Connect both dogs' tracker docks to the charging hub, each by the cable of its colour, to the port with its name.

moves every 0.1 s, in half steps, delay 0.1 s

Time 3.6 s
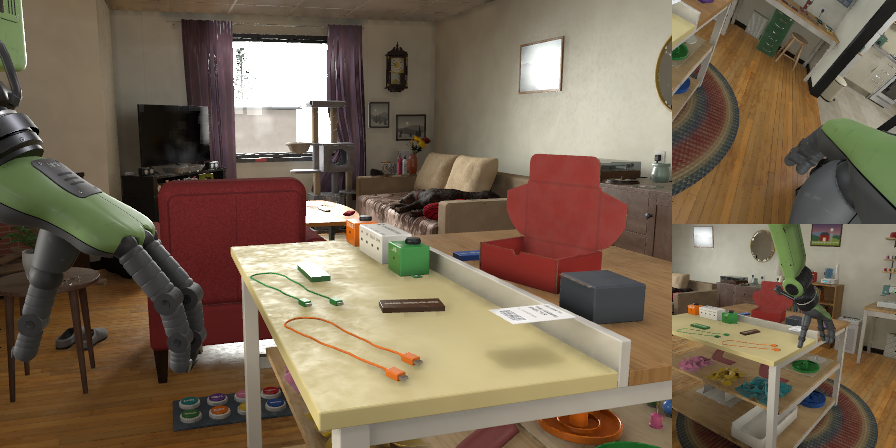C510 R456544357500600500600500497096t515488623i521606624m504606625r487607622e389437348

hold
Rm500498500
Ri498500500m500481499r500489501
Ri496500500m500456485r500458494
Ri495500500m502444462r502436467
Rm502457456r503448447
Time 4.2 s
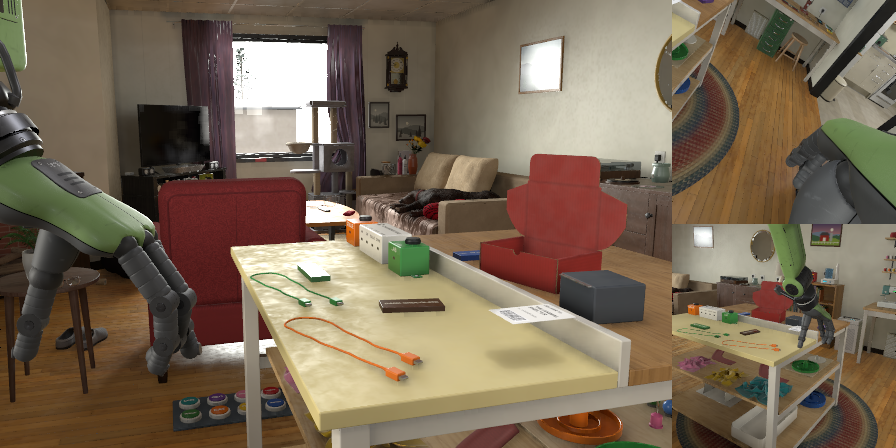C510 R456544357500600500600500497087t515488623i518605624m504574618r487579621e389437348

Ri498500500m502481468r502476456
Rm501495486r501496478
Rm500499494r500499493
Rm500500495r500500495
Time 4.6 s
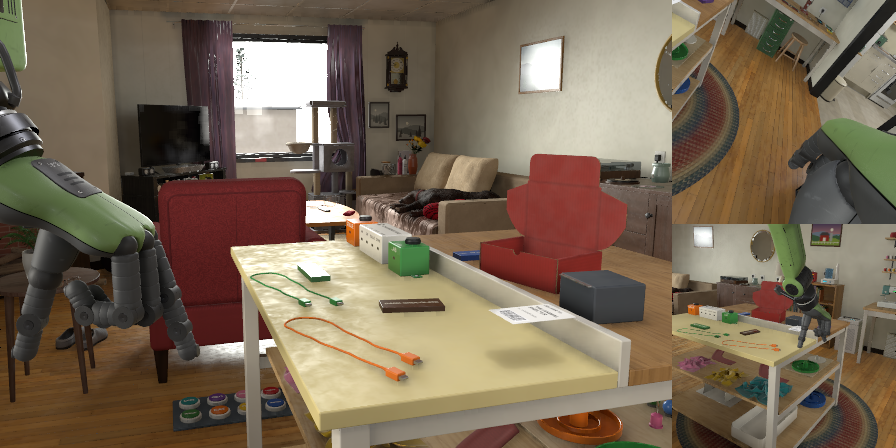C510 R456544357500600500600500497072t515488623i516605624m506543579r490540571e389437348

B500500502
B501500506
B502500511
B503500517
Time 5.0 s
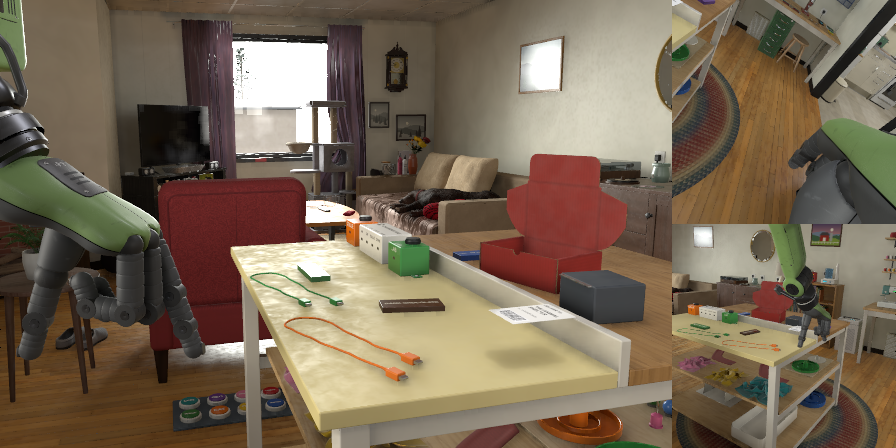C510 R457544358500600500600500498072t515488623i516605624m506544574r490540567e389437349

B504500524
R501500501 B504500530
B505500534
R500498503 B506500539
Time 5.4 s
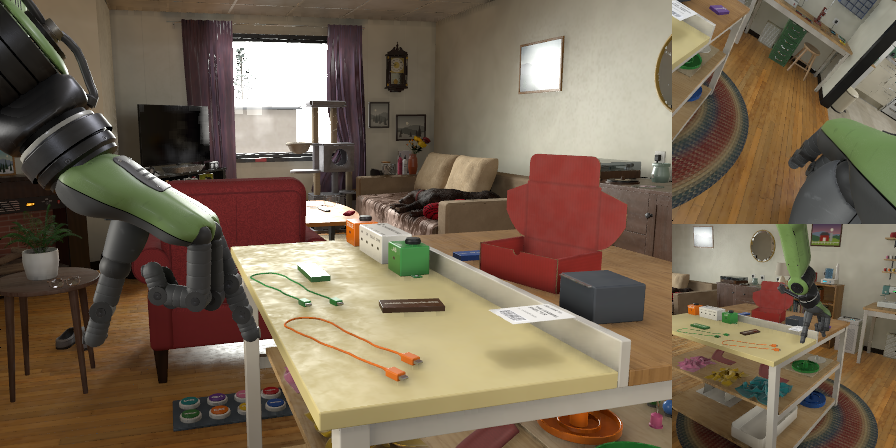C510 R468544366500600500600500505072t515488623i516605624m506544574r490540567e399437351

B507500544
B508500550
R501500501 B509500554
B509501559
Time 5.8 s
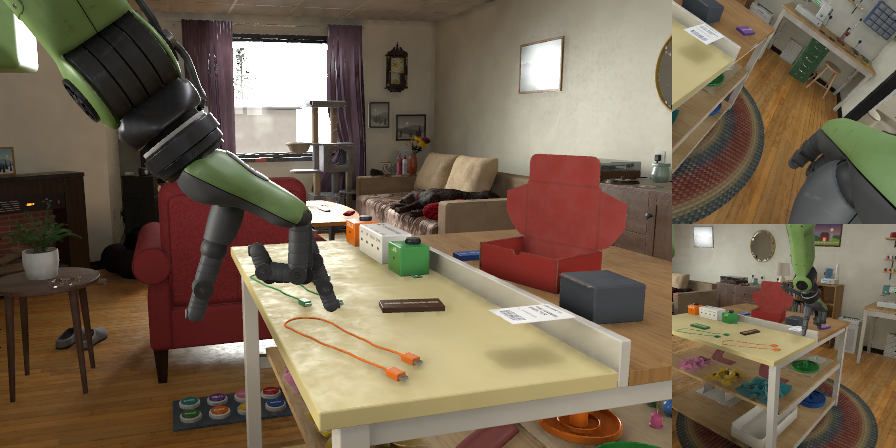C510 R485544383500600500598500519072t515488623i516605624m506544574r490540567e418437358

B510501563
R500498503 B511501566
B511501569
B511501573
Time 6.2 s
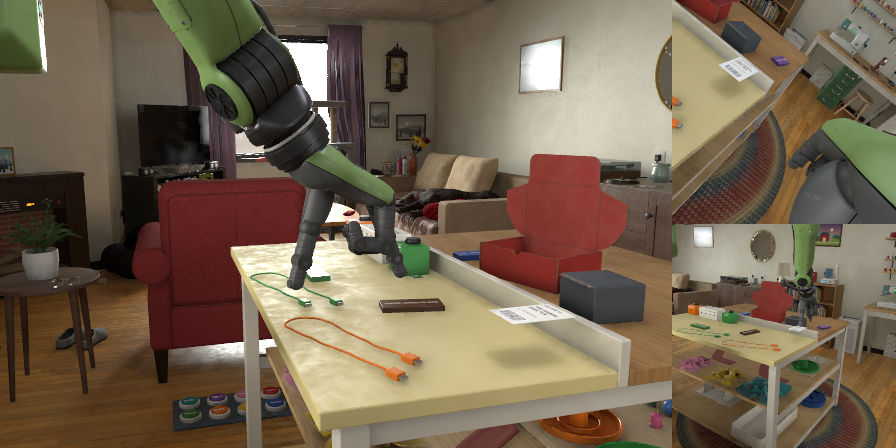C510 R504544410500600500593500538072t515488623i516605624m506544574r490540567e443437373

B512501576
B513501578
B513501580
B513501582
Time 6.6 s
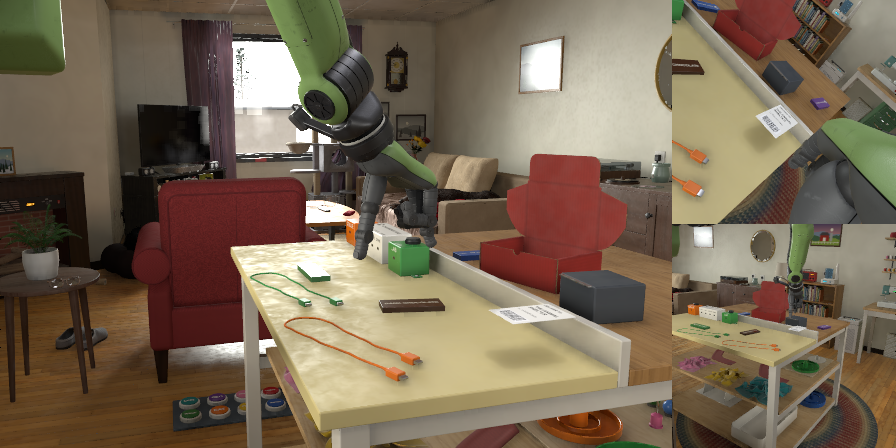C510 R520544447500600500582500558072t515488623i516605624m506544574r490540567e469437396

B513501584
R499498501 B514501585
B514501586
B514501587
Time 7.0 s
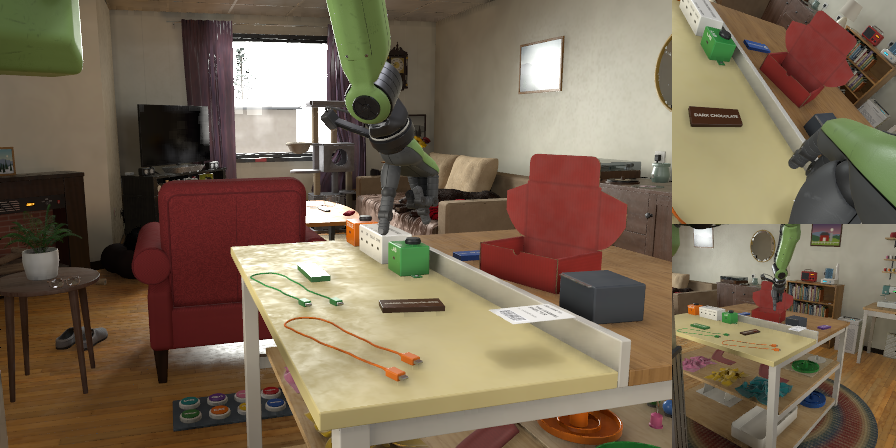C510 R527544491500600500564500577072t515488623i516605624m506544574r490540566e490437428

B513501587
B513501586
B513501584
B513501583
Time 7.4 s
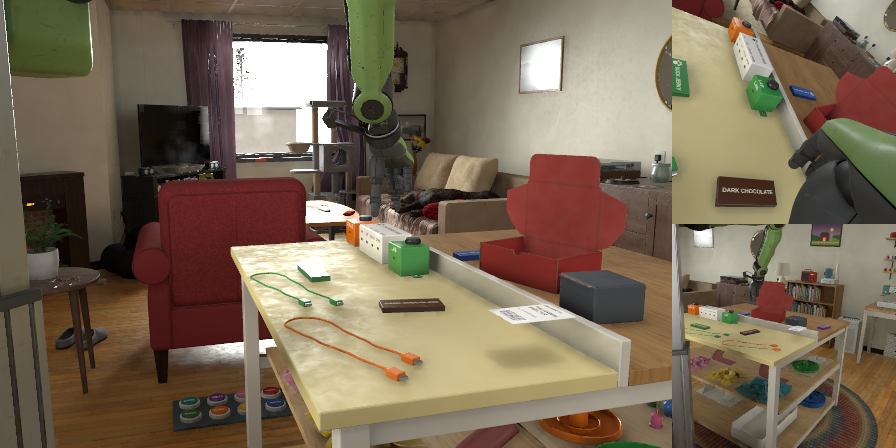C510 R523544536500600500542500591072t515488623i516605624m506544574r490540567e503437466

B513501582
B513501581
B513501578
B512501575
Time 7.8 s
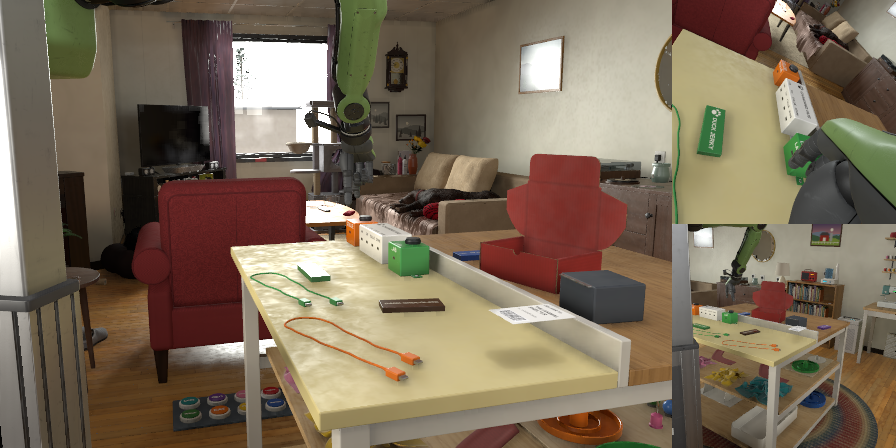C510 R508544576500600500519500598072t515488623i516605624m506544574r490540567e507437504

B511501571
B511501568
B510501564
R500500500 B510501560
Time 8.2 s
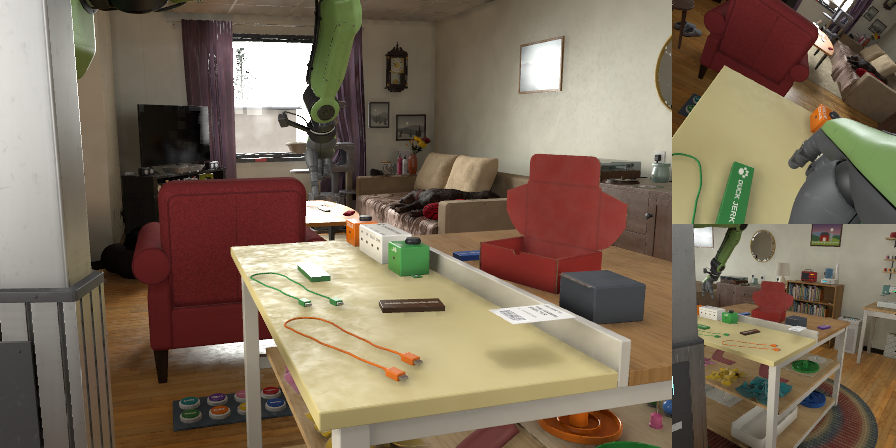C510 R488544607500600500497500600072t515488623i516605624m506544574r490540567e501437537

B509501556
B508501552
B507501547
R500500497 B507501542
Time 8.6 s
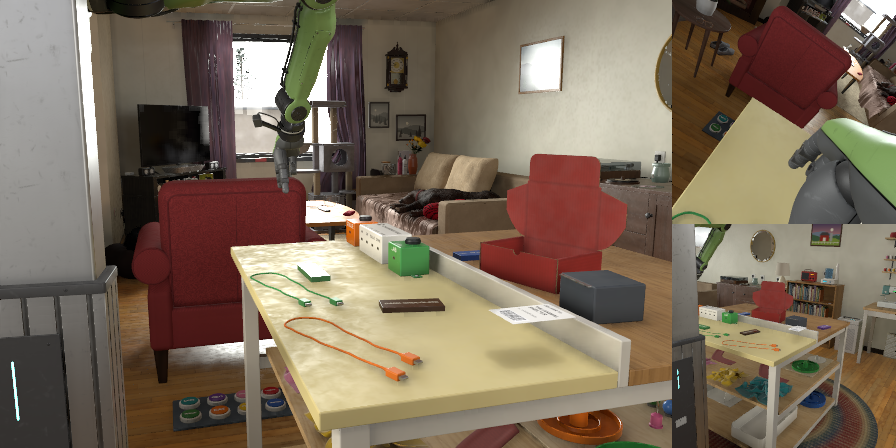C510 R468544628500600500481500598072t515488623i516605624m506544574r490540566e492437562

B506501537
R501500499 B505501532
B504501526
B503501520
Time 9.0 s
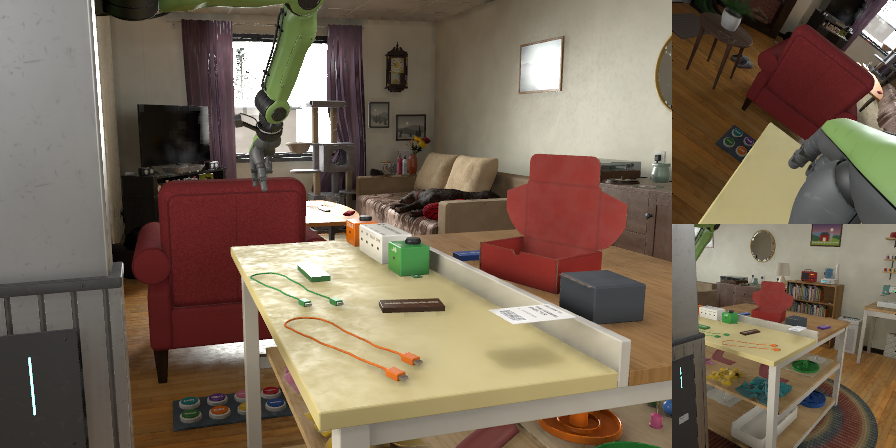C510 R453544639500600500470500596072t515488623i516605624m506544574r490540567e484437577

B502501515
R501500499 B501501510
hold
hold
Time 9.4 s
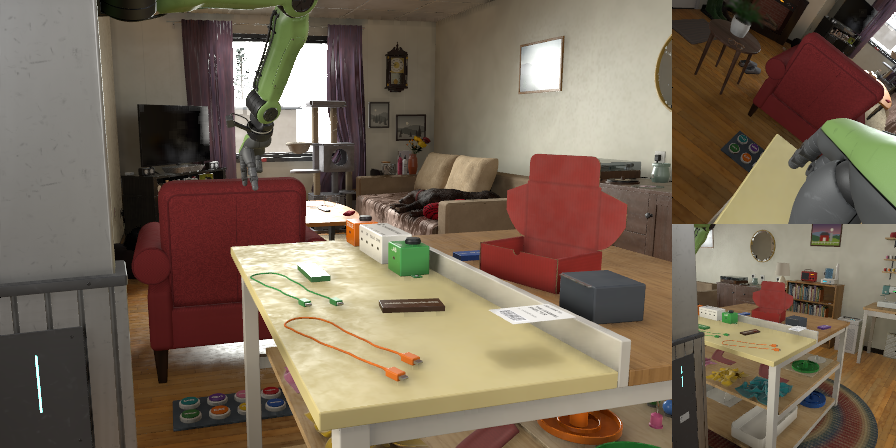C510 R448544643500600500467500594072t515488623i516605624m506544574r490540567e480437583

hold
R509506495503504494500t500508501i499492501 B500500500
R521512491506510489500t500512501i499489501
R533518482509516480500t500513501i500488501
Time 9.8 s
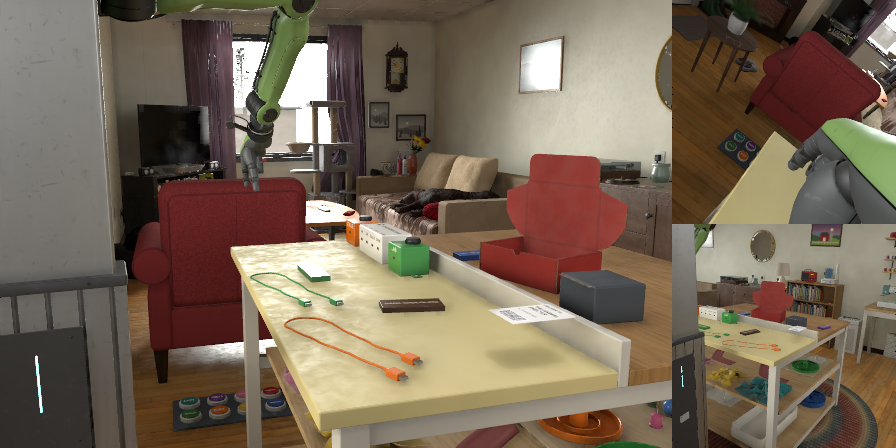C510 R449545642503600501469500595065t515492624i515601625m506544574r490540566e480438583

R543520475509522475500t500513500i500487500
R549518470509522472500t500513500i500487500
R550514466509522472500t500513500i500487500
R550512460508524473500t500513500i500487500
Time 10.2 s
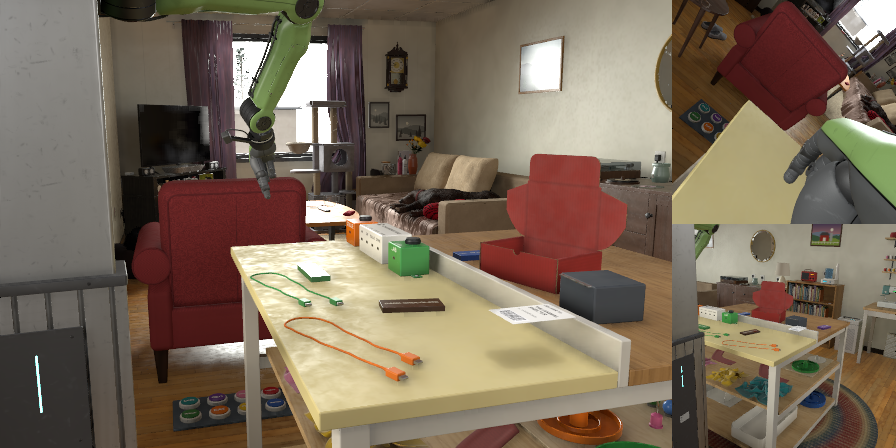C510 R459549637522597506483497599041t515508624i515584625m506544574r490540566e483441580

R550510454506526477500t500511500i500488500
R550508449506528480500t500509500i500495500
R552508442506532483500t500501500i500496500
R549508436505532485500t500502500e525544437
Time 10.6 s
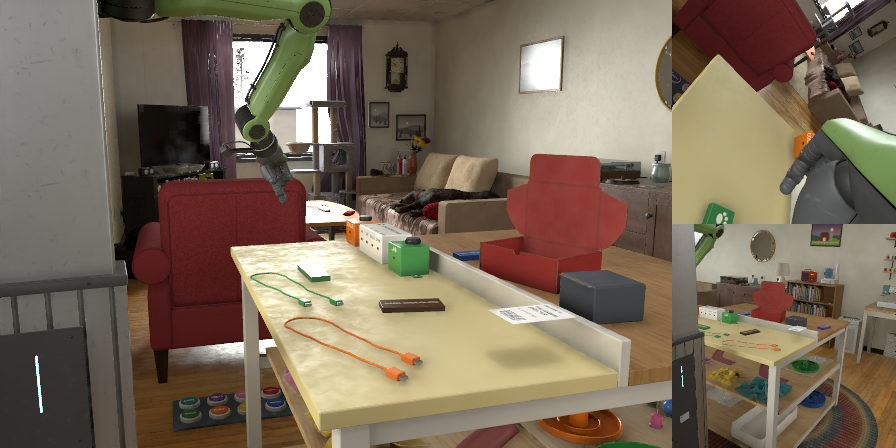C510 R471551627538592504503494600022t515521624i515573625m506543574r490540566e486447573

R547508433502532484500t500503499i500495499r500500499e522546434
R545508432502534484500t501520495i502480495m500500498r500500497e515544438
R545508434500534486500t500506499i500494499m501500500r500500499e511542442
R542510437500534486500t501517496i502484496m500500498r500500498e508546439
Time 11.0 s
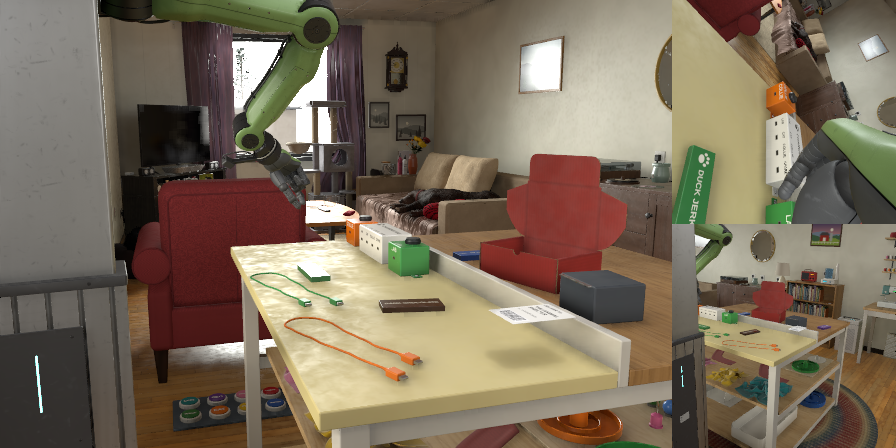C510 R482552612548588495527490596007t515531622i516561623m506543573r490540565e491456560

R539510437499534487500t500490503i499511503m500500501r500500502e503550439
R534512434497534489500
R531512434496534487500t499488503
R528512437496534487500
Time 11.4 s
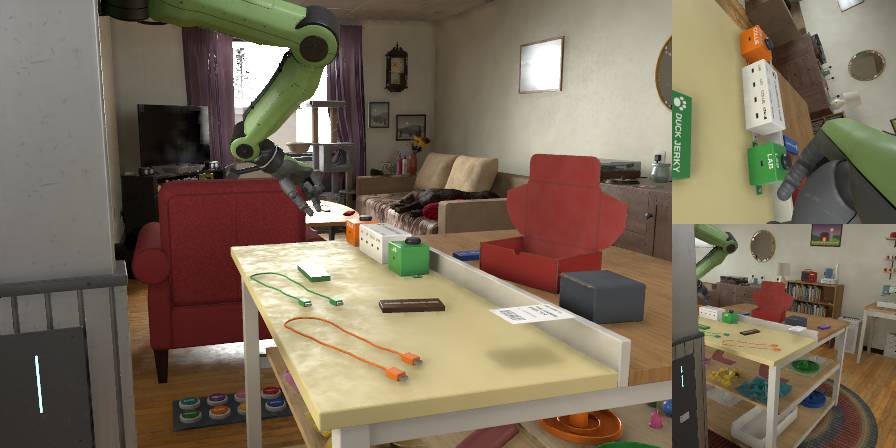C510 R490555597553583481549488586015t516526624i516568625m506543574r490540566e492466547

R527512438495534486500
R525512440492534486500
R525514440490534487500
R518514438489532488500
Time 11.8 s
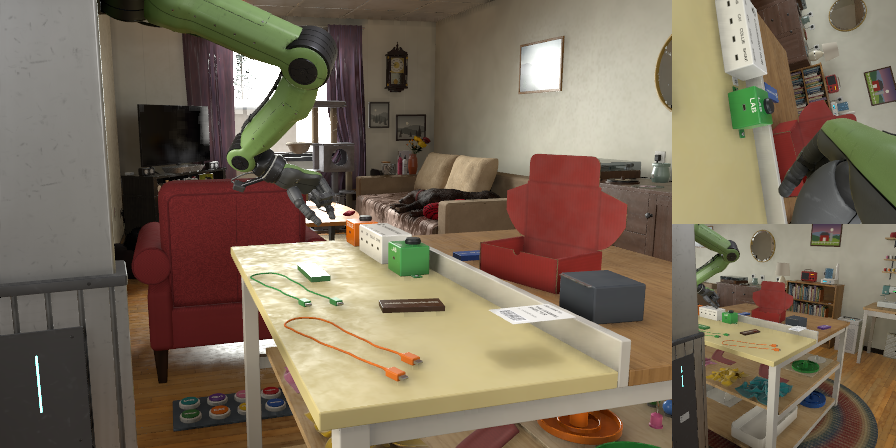C510 R496557583553576464569486572018t515523625i515570626m506543574r490540566e489476537

R511514437489530488500
R505512448489526491500
R501508463490518493500
R499504482494510497500
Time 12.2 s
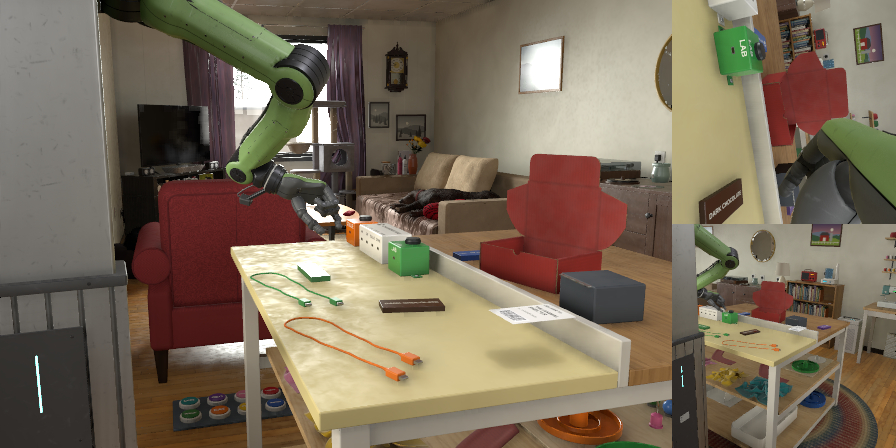C510 R497560570549569447581486557018t515523625i515570626m506543574r490540566e485485530

hold
hold
hold
R500504500
R500516500e500516500
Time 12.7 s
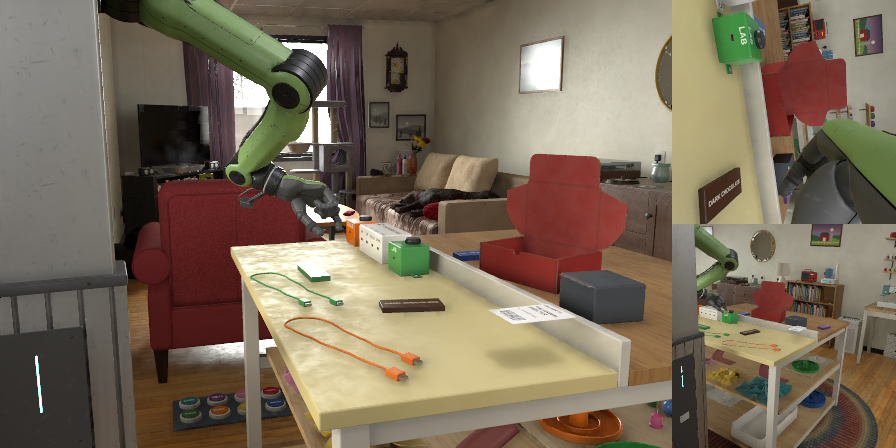C510 R497560569548568444582486555018t515523625i515570626m506543574r490540566e484487529

R500532500e500532500
R499546499e499544499
R499554499e497550497
R499552501e499548499
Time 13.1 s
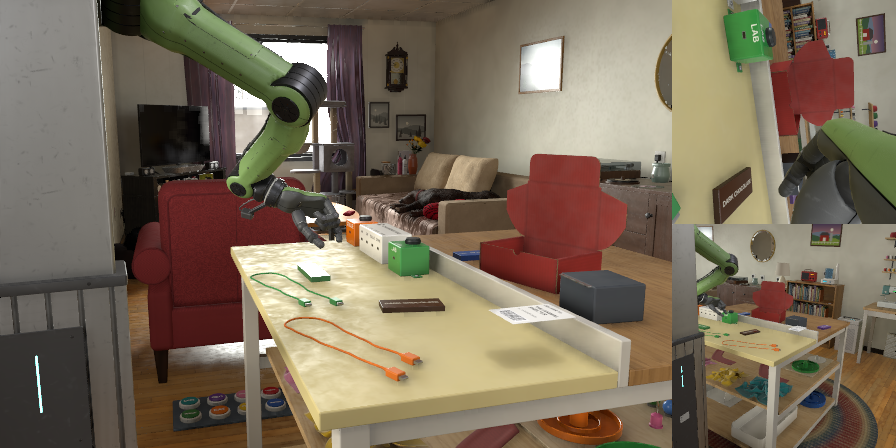C510 R498568569548568444583487555018t515523625i515570626m506543574r490540566e483493529

R499546501e500546500
R497544500e500544500
R499542499e500542500
R499532499e504536501
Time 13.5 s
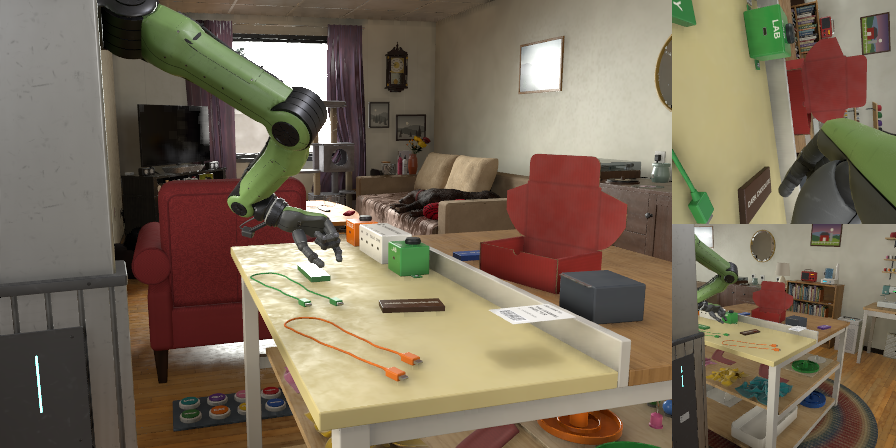C510 R497578569548568444583487555018t515523625i515570626m506543574r490540566e483503529

R499516501e504522504
hold
R500498500
hold
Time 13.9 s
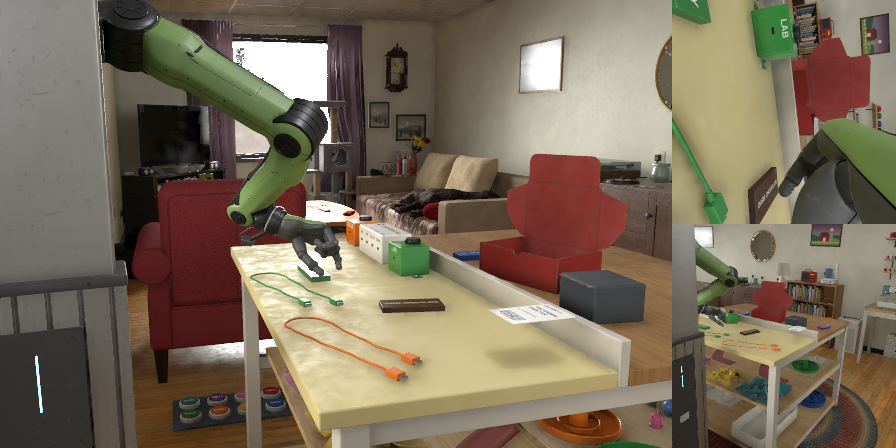C510 R497581569548568445582486555018t515523625i515570626m506543574r490540566e484508529

hold
R504516501497502503500
R508536503496502507500
R513554504496504510500
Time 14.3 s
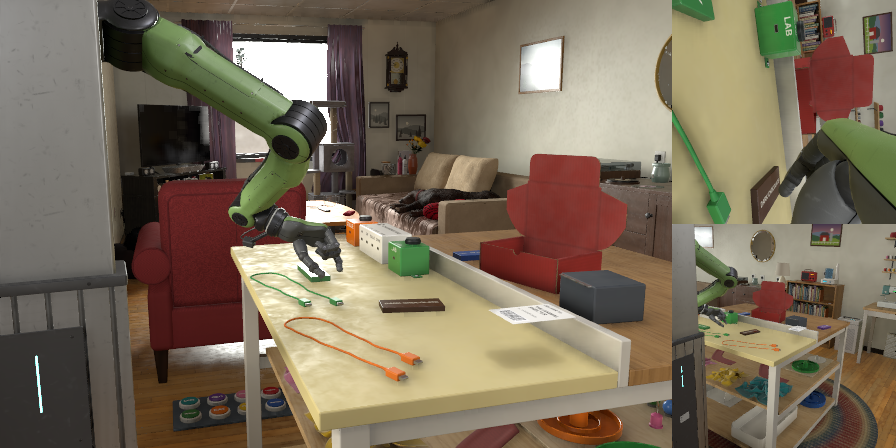C510 R498584569547568443583488555018t515523625i515570626m506543574r490540566e483509529

R515562505496504513500
R510554502500504511500
R504540501503502509500
R501526501506502506500
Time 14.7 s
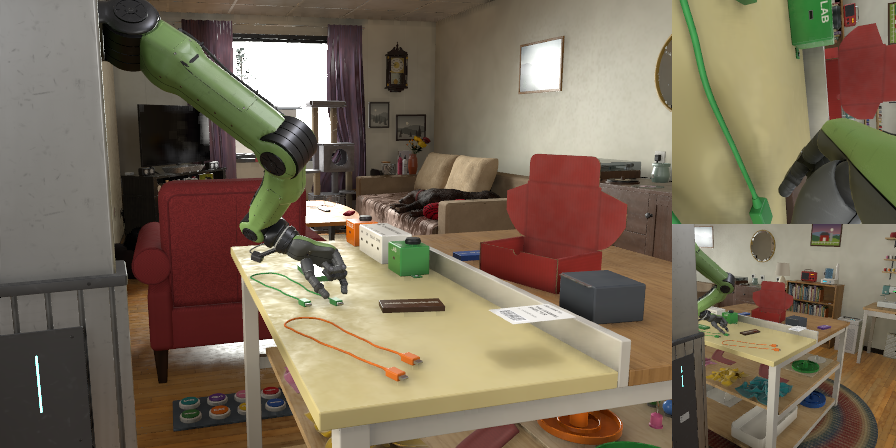C510 R500596569540570441585496552018t515523625i515570626m506543574r490540566e478516529

R500516500506500503500
R500508500
hold
R501502499500500500500t503500500
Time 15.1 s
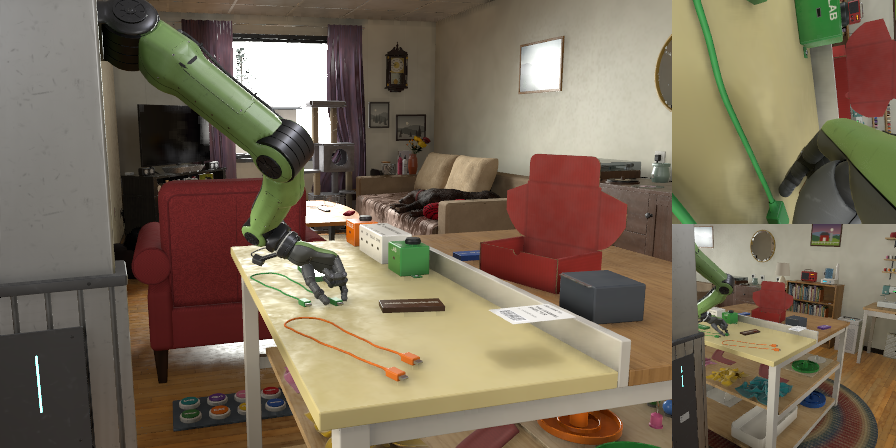C510 R500598570538572442586497552018t513524624i515570626m506543574r490540566e477518528

hold
Rt503506500i500495500
hold
Ri500494500
Rt503506500i501493500
Rt503506500i501493500
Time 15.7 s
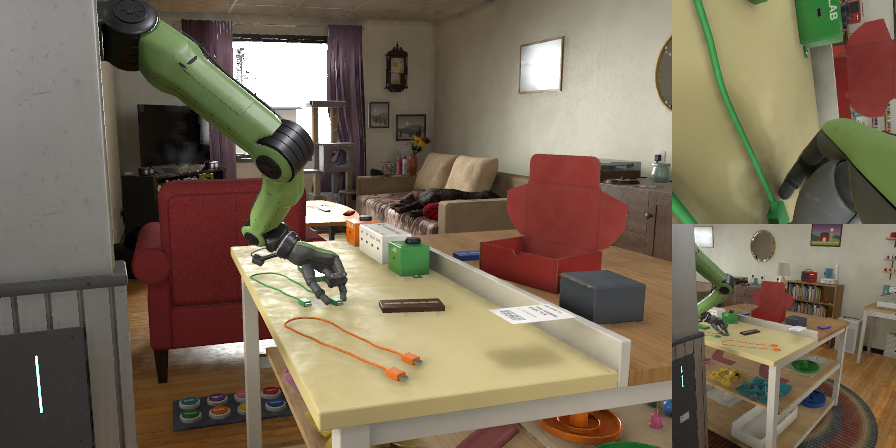C510 R500599570538572442586497552013t513527625i515567626m506543574r490540566e477518528

Ri501492500
Rt502506500i501491499
Rt502506500i502490499
Rt502502499i501493498
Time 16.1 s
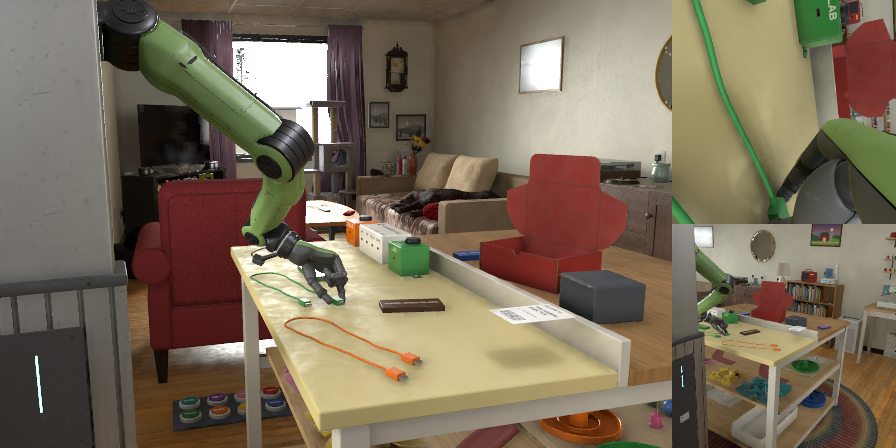C510 R500598570538572442586497552007t513532625i515563627m506543574r490540566e477518528

Rt503512496i503484495m500500499r500500498
Rt504522491i505474489m500500497r500500497
Rt504529487i506469485
R500502497t504528488m500500497r500500497
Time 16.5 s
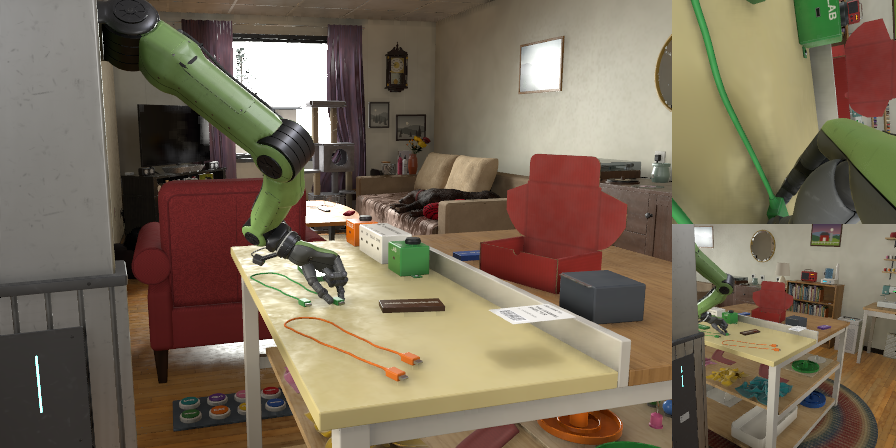C510 R500598570538572442586496552004t514533624i515561626m506544573r490540565e477518528

R500496497500500500500i506469485m500500497r500500497
R499488499500498497500i506469486m500500497
R499468499500498494500t504525490i505473488m500500497r500500497
R497452500500496489500t503517495i503481493m500500497
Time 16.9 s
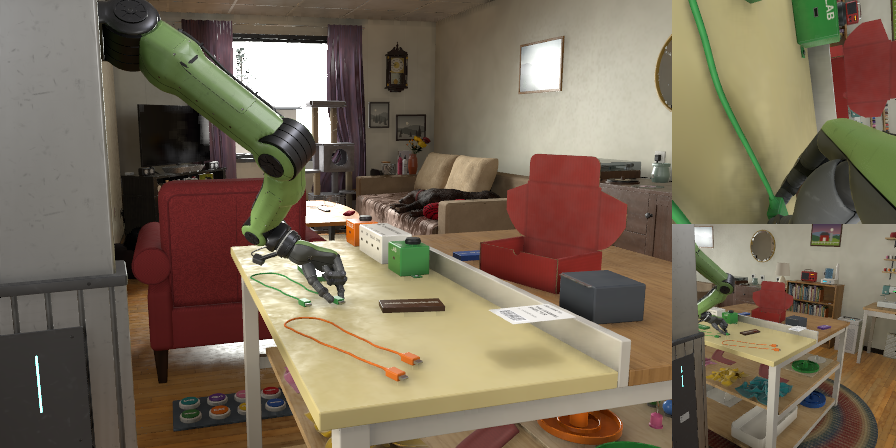C510 R500597570539572443585496552004t514533624i516560626m506544569r490540561e478517528

R497444508500490489500t503514496i503484495m500500497r500501497
R497448523499484493500m500500497r500501497
R498464541497478500500i502485495m500500497
R499480557494470506500r500501498
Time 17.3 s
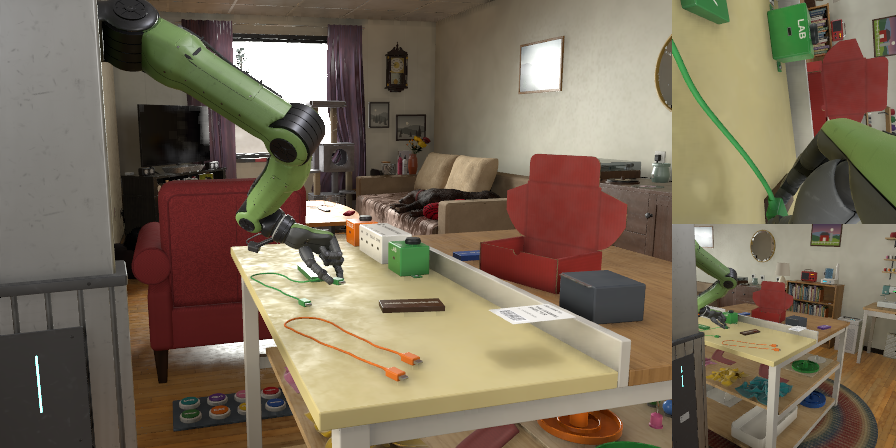C510 R500586572547569446581490558005t514532625i517560626m507544566r490541558e483510530

R499488568494466508500
R497492569494466508500m500501499r500502499
R496492568496466507500
R496492568496464507500
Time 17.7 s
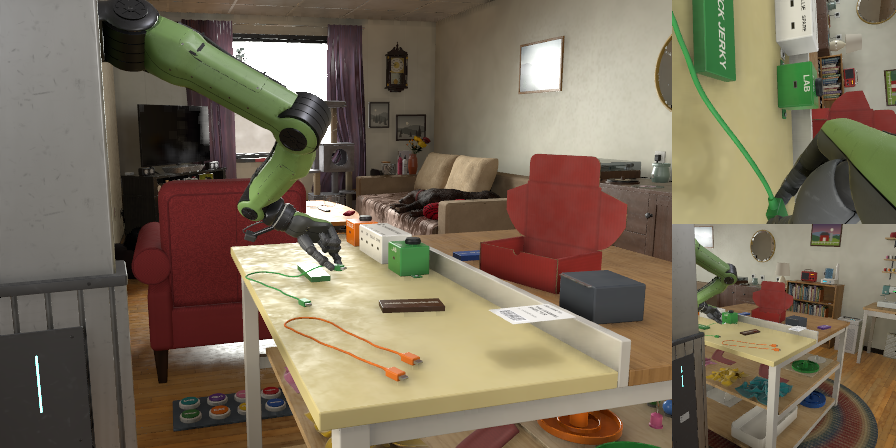C510 R500583586556570455565497576005t514532625i516560626m507544564r490542556e486505536

R496492568496464507500
R496492568497464506500
R496490568497464506500
R495490566499464504500
